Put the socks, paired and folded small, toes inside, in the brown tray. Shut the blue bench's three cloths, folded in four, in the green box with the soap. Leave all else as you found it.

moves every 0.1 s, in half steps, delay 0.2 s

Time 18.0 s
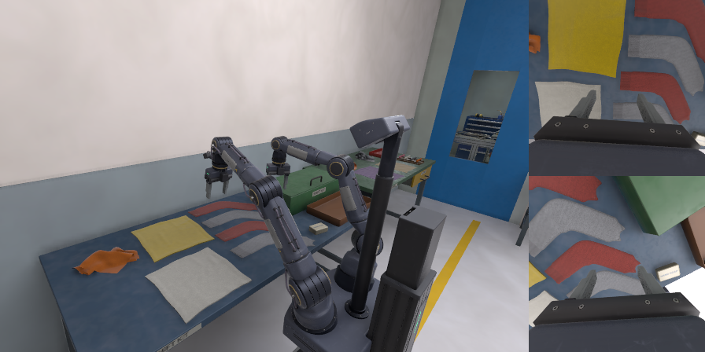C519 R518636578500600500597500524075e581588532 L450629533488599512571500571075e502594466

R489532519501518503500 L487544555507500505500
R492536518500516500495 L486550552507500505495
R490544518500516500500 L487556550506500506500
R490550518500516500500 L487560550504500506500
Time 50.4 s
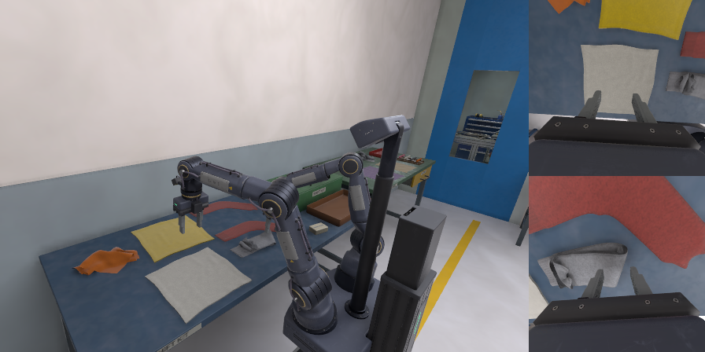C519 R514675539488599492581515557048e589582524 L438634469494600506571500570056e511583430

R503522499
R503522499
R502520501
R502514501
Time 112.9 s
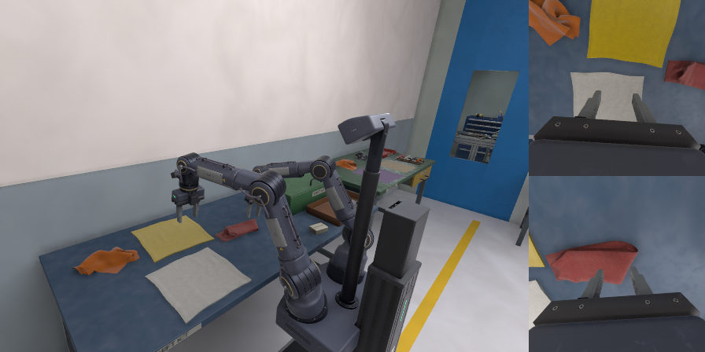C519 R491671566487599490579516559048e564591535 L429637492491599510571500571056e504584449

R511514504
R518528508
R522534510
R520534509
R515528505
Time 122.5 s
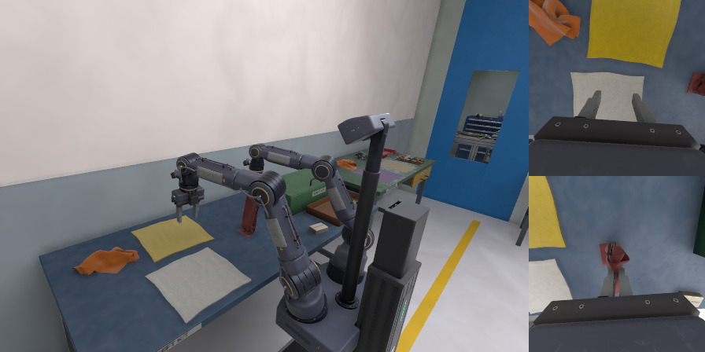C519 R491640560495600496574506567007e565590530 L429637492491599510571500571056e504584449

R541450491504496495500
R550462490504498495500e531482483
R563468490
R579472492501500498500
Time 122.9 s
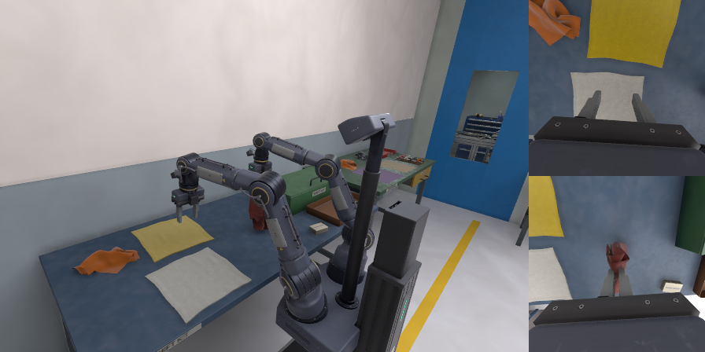C519 R497628558499600500571501570007e569588529 L429637492491599510571500571056e504584449

R594474497501500498500
R603478502
R606482507503500499500
R603486515503500497500
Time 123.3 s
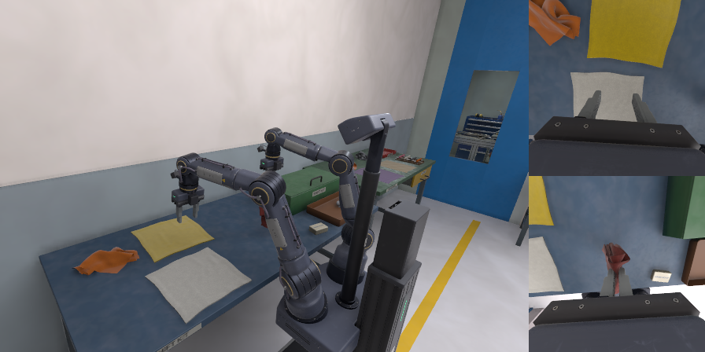C519 R513622556501600501571499571007e583581527 L429637492491599510571500570056e504584449

R596488521
R589492529501500496500
R584496538503500497500
R586498545504500495500
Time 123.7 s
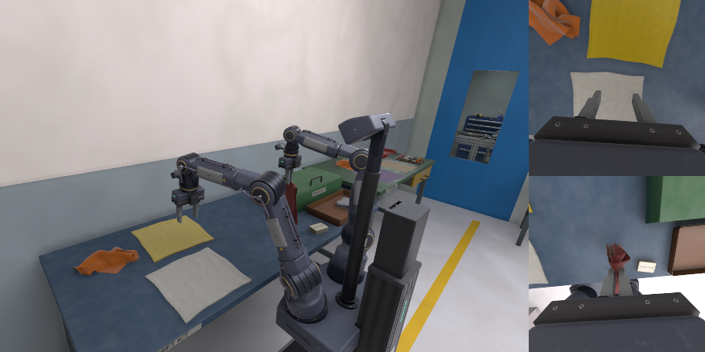C519 R533619559502600502571497571007e604578529 L429637492491599510571500571056e504584449

R590496551504500495500
R589496554504500495500
R588498556506500494500
R584498557506500494500
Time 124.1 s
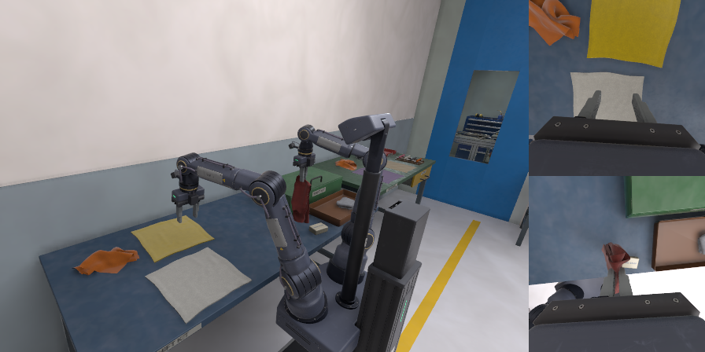C519 R551619567504600505571494571007e618580535 L429637492491599510571500570056e504584449

R578498555504500495500
R569498552504500495500
R560498546506500496500
R552500544506500496500
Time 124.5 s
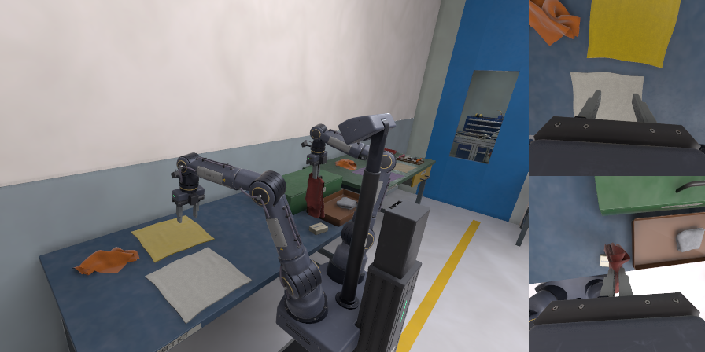C519 R569618579508599508570489570007e630583539 L429637492491599510571500571056e504584449

R547504540504500495500
R542510538504500495500e516508508
R541512535504500495500
R539516535505500498500
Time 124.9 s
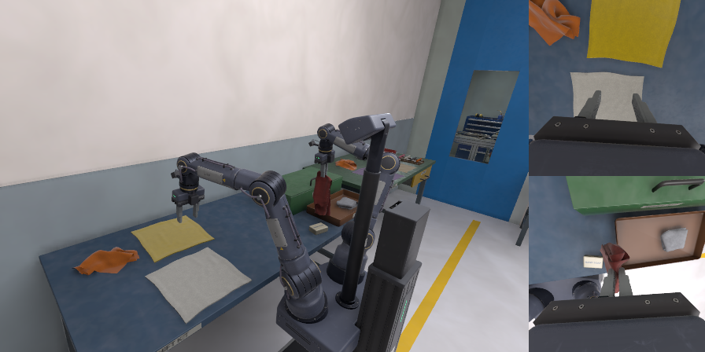C519 R580619589510599510570485570007e635585540 L429637492491599510571500571056e504584449

R537518532505502498500
R531518528503500497500
R526516524503500497500
R521514518
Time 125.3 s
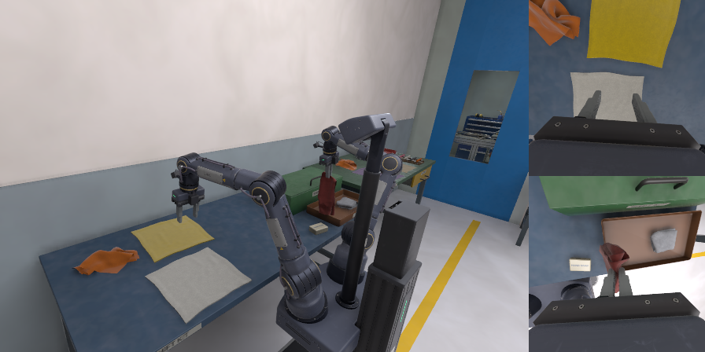C519 R587622595512598513570482569007e639587541 L429637492491599510571500570056e504584449

R517510512503500499500
R509506505
hold
hold
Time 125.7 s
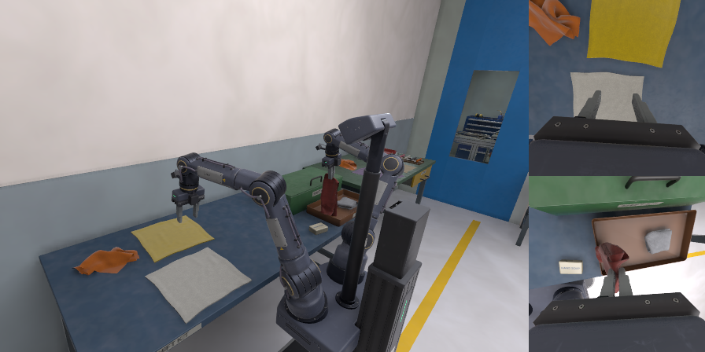C519 R592625600514598514570480569007e640587541 L429637492491599510571500571056e504584449

hold
R501498498
hold
R499498497
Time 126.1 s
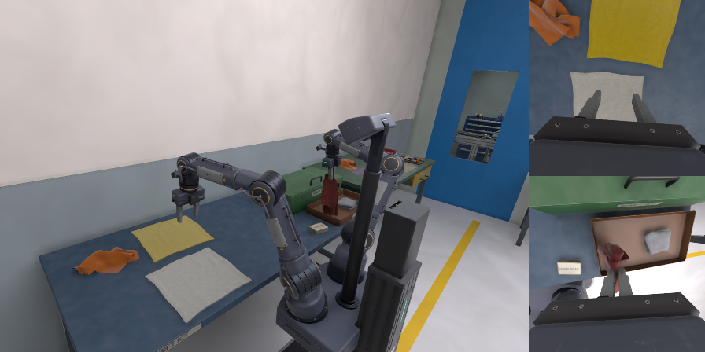C519 R592626601514598515569479569007e640587541 L429637492491599510571500571056e504584449

hold
hold
hold
hold
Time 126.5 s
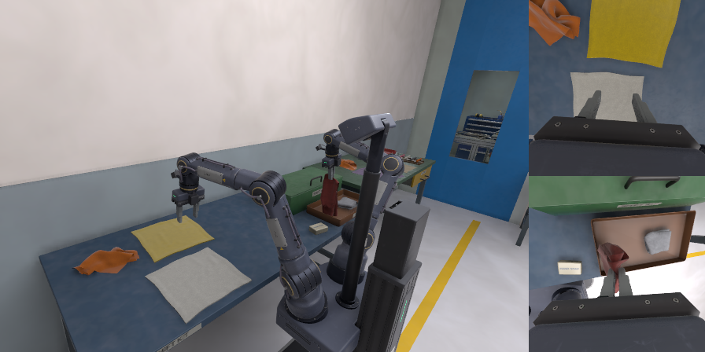C519 R592626601514598515569479569007e640587541 L429637492491599510571500571056e504584449

hold
hold
hold
hold
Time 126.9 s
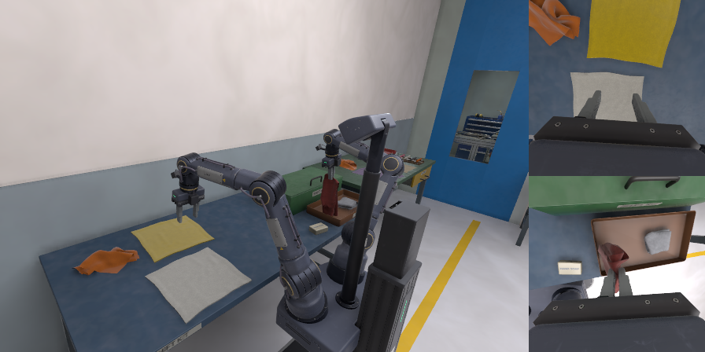C519 R592626601514598515569479569007e640587541 L429637492491599510571500571056e504584449

hold
hold
hold
hold
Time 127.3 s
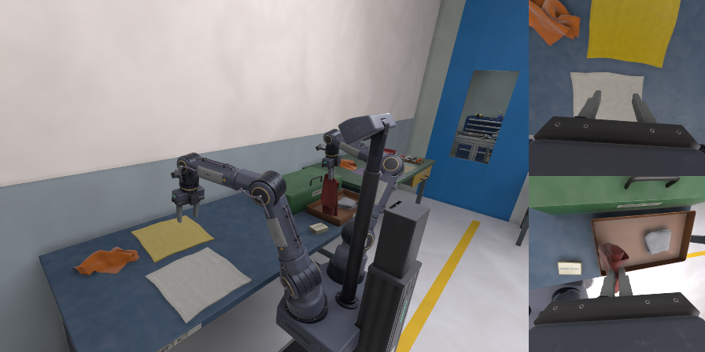C519 R592626601514598515569479569007e640587541 L429637492491599510571500571056e504584449

hold
hold
hold
hold
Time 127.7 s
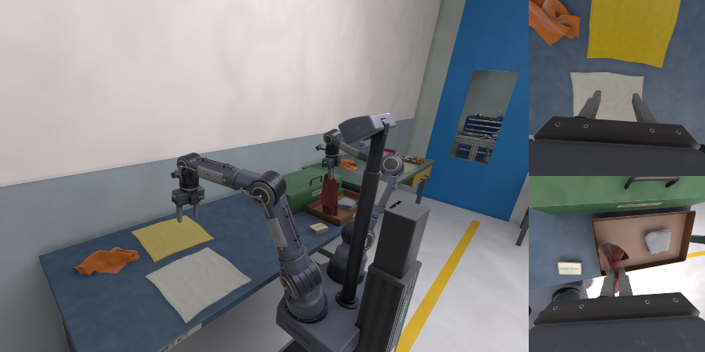C519 R592626601514598515569479569007e640587541 L429637492491599510571500571056e504584449

R505508504
R509518510
R516528514
R521532520
R524536523
R526538528
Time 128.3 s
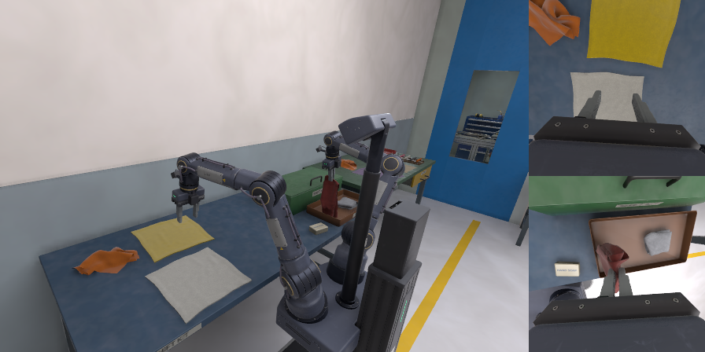C519 R593628602514598515569479569007e641587541 L429637492491599510571500571056e504584449

R529542531
R533544533
R533542533e494498500
R532540530e489496500
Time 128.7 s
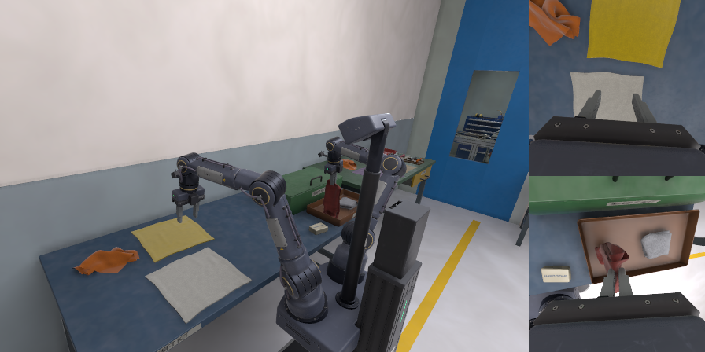C519 R599638608514598515569479569007e641587540 L429637492491599510571500571056e504584449

R528538529e484492498
R527538526
R526538524501500498500
R527536524503500499500e409470481
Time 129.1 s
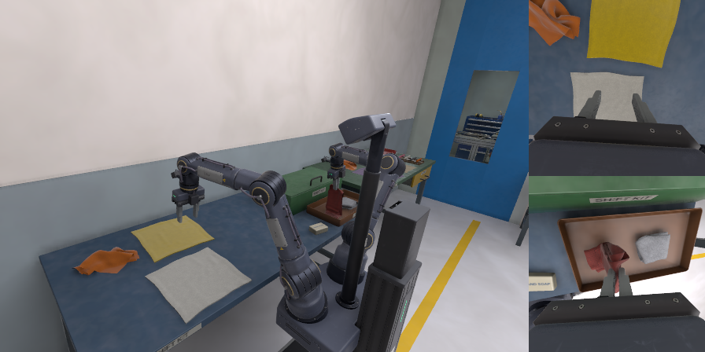C519 R605646615514598514569480569007e638586540 L429637492490599510571500571056e504584449

R526532524505500498500e397472485
R526530524
R524530523
R522528521503500499500
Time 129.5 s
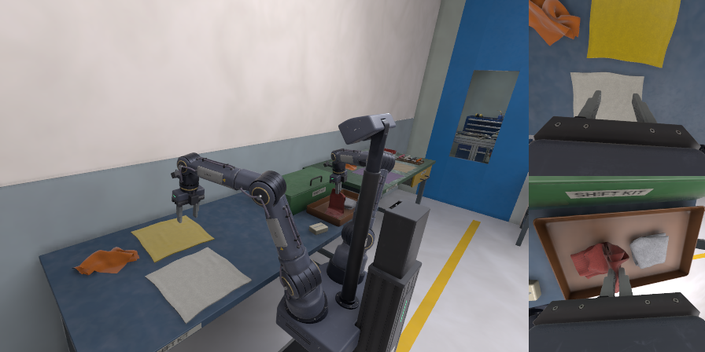C519 R611654620516598515569478569006e622581537 L429637492490599510571500571056e504584449

R516522514
R510514508
R507508505
hold
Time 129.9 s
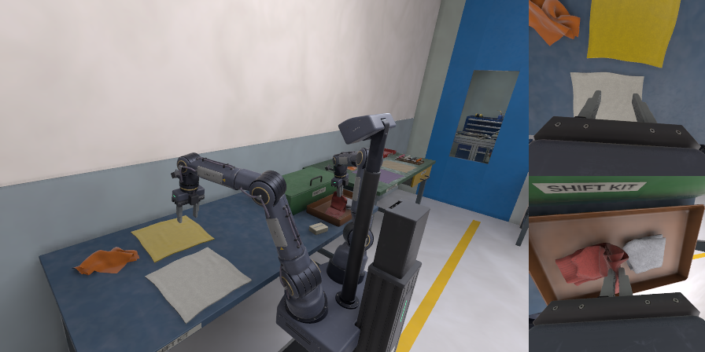C519 R615660624517597517569477568006e613580540 L429637492490599510571500570056e504584449

hold
hold
R501498498501500498500
hold
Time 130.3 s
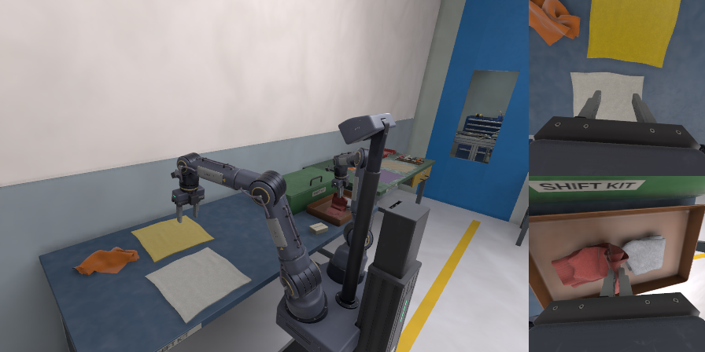C519 R615662625517597517569476568006e612580541 L429637492491599510571500571056e504584449

hold
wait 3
R501498498
R495494490503500497500
R489492483508500494500
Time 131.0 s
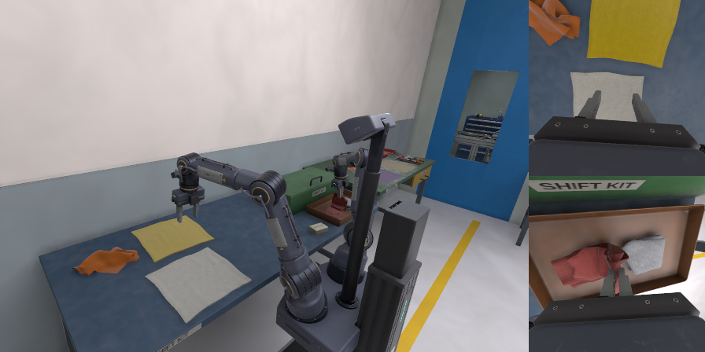C519 R615662625517597517569476568006e612580541 L429637492491599510571500571056e504584449

R483494477512500491500
R481498474510500489500
R478500471511500487500e495494471
R479502469511500487500
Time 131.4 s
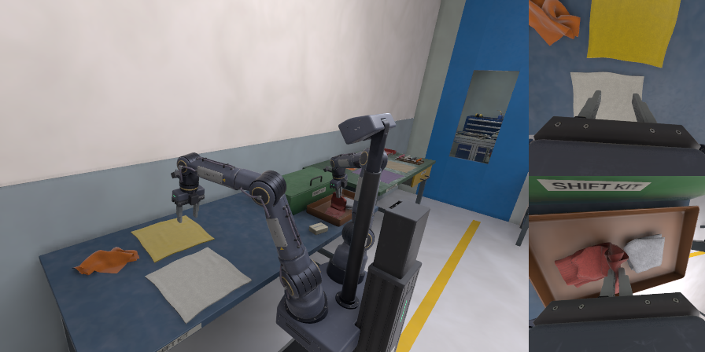C519 R613661622522595522568469567006e617580537 L429637492491599510571500571056e504584449

R477506469513500488500
R478512467512500489500
R479514469512500489500
R480516472510500489500
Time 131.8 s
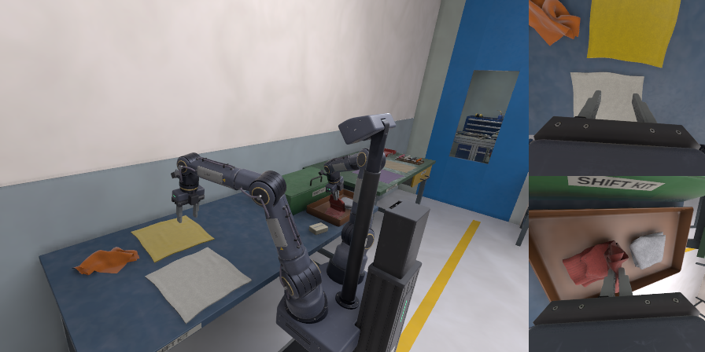C519 R608662616530590530564457564006e612578530 L429637492491599510571500571056e504584449

R481518474510500491500
R483522477510500491500
R483524477510500491500
R483526477510500489500
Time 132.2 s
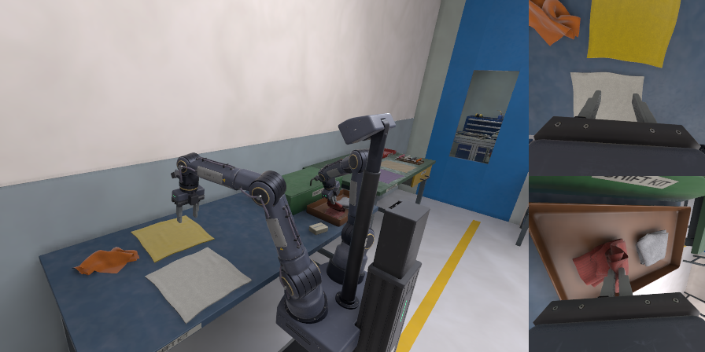C519 R603666611537585537561448560006e601578523 L429637492491599510571500571056e504584449

R486528478510500491500
R487526483509500493500
R490524486506500494500
R493518489506500496500
